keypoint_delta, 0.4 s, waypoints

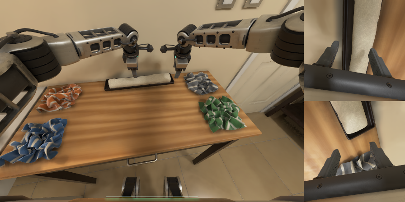R 135 347 515, 1 95 32, -1 -32 95, 64. L -91 345 517, 0 95 32, 1 32 -95, 64. Base. Head 0 50. Camera 1252, 0 76 65, 100 0 0

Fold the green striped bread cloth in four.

R498500500500500500500500500 L498500500500500500500500500 B500500478 E501499
